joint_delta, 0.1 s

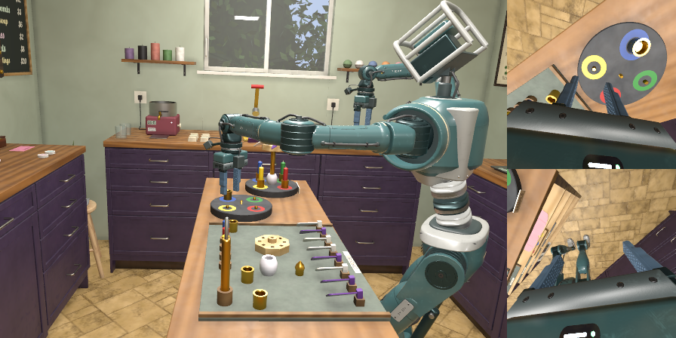R joints -22 128 35 113 -55 83 -141, 383 -291 1140, 0 0 -100, 0 -100 0, 110. L joints 90 50 -92 72 90 -89 17, 549 360 976, -1 1 -100, -9 -100 -1, 47. Torso joints 418. Base. Camera -249 1377 1368, 56 -80 -24, -81 -58 4

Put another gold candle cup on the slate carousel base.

R500500500501499499500500 L500586499569499499483500 B500500500
